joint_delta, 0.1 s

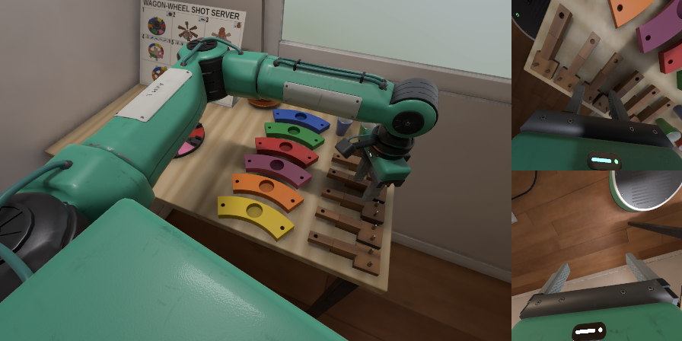R joints 30 117 -29 132 -70 78 -154, 337 -470 968, 0 0 -100, 0 100 0, 110. L joints 88 19 -87 105 89 -92 31, 506 -6 888, 0 0 -100, 82 58 -1, 46. Torso joints 531. Base. Head 32 50. Camera 119 38 1317, 54 34 -77, 52 -85 0

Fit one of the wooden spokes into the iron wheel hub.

L488500490500482508364500 B500500500
